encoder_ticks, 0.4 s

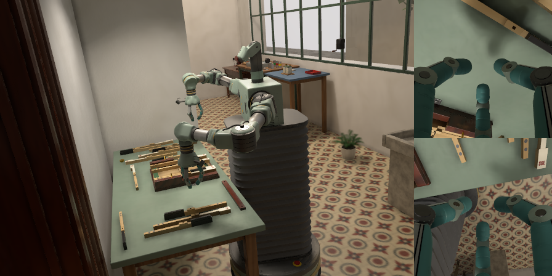R joints 111 69 -98 126 -116 116 -40, 370 -330 221, 0 0 -100, -53 -85 0, 32, tips 0 -24 147, 20 12 147, -21 12 146. L joints 79 68 -80 112 -131 112 75, 429 374 114, 0 1 -100, 38 92 1, 32, tips 0 24 147, 20 -12 146, -21 -12 147. Torso joints 349. Base. Camera 395 1760 771, -4 -95 -31, -99 8 -12
3316,2831,930,3481,727,3373,1592,32,0,-24,147,20,12,147,-21,12,146,2946,2818,1140,3325,557,3322,2903,32,0,24,147,20,-12,146,-21,-12,147,349,0,0,2048

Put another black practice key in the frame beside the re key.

3316,2830,929,3480,727,3373,1591,32,0,-24,146,21,12,147,-21,12,147,2843,2891,1191,3279,570,3247,3167,32,0,23,147,20,-12,146,-21,-12,146,349,0,0,2048
